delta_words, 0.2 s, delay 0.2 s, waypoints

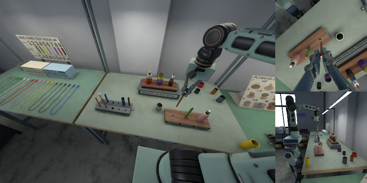R 263 380 336, -1 100 1, -84 -1 54, 8. Base. Head 10 48. Camera 1553, 0 74 67, 100 0 0

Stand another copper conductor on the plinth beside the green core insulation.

R right 90 up 20 near 10 tipnear 1 cw 5 close 8 B500500500 E501500
